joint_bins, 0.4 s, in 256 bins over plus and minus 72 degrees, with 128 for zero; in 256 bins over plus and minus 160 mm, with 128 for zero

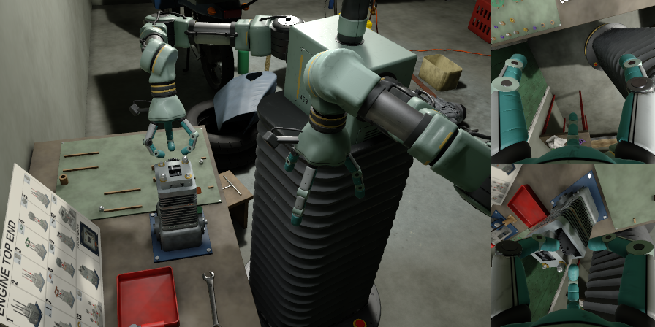R joints 85 45 -76 119 -115 94 33, 449 -115 226, 8 37 -93, -97 -17 -16, 49, tips 0 -31 133, 29 17 134, -29 17 134. L joints 126 62 -91 122 -109 136 -76, 338 302 386, 0 0 -100, 0 -100 0, 142, tips 0 82 147, 71 -41 147, -71 -41 147. Torso joints 376. Base. Camera 790 778 971, -41 -66 -63, -86 51 3

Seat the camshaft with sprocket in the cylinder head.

129 128 128 128 129 129 128 91 128 127 128 128 128 128 128 128 128 128 128 128 128 128 128 128 255 128 128 128 128 128 128 128 128 128 128 128 128 128
